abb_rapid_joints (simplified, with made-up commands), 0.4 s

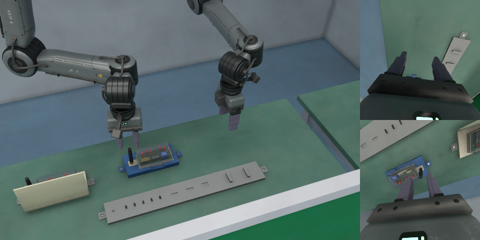R joints -5 14 -63 105 84 -92 173, 227 -75 125, 1 0 -100, -22 -97 0, 36. L joints -28 4 11 114 -70 -81 -28, 220 255 117, 0 0 -100, 100 0 0, 67. Torso joints 653. Base. Camera 999 -158 969, -68 22 -70, 31 95 -1
T_ROB_R: MoveAbsJ [-5.0,13.9,-62.5,105.1,83.6,-91.6,172.7], v10, fine, tool0;
T_ROB_R: g_MoveTo 36.5;
T_ROB_L: MoveAbsJ [-28.5,4.4,10.9,114.4,-70.1,-80.8,-27.6], v10, fine, tool0;
T_ROB_L: g_MoveTo 66.7;
Set_torso [653.1];
Set_base [0.0,0.0,0.0];

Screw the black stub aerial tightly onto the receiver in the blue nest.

T_ROB_R: MoveAbsJ [-2.5,16.8,-57.8,108.2,70.0,-97.2,161.5], v150, fine, tool0;
T_ROB_R: g_MoveTo 60.1;
T_ROB_L: MoveAbsJ [-28.5,4.1,11.1,114.5,-70.3,-80.9,-27.7], v10, fine, tool0;
Set_base [-0.1,0.1,0.0];
